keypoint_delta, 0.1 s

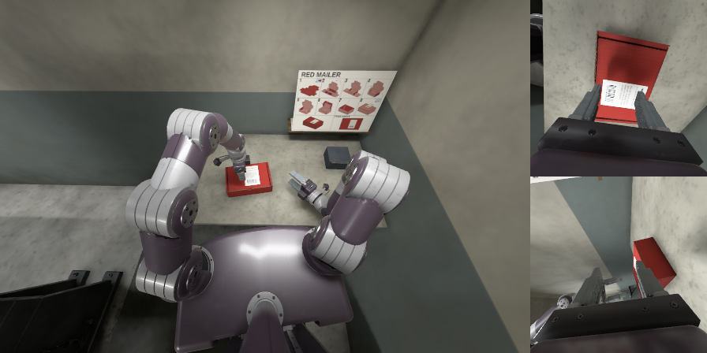R 121 720 423, -63 10 77, 4 99 -9, 60. L -118 711 451, 0 100 5, -13 -5 99, 60. Base. Camera 861, -1 86 51, 100 1 0

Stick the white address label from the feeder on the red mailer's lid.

R501499502500501499500501499 L453484492498501498498500498 B500500500
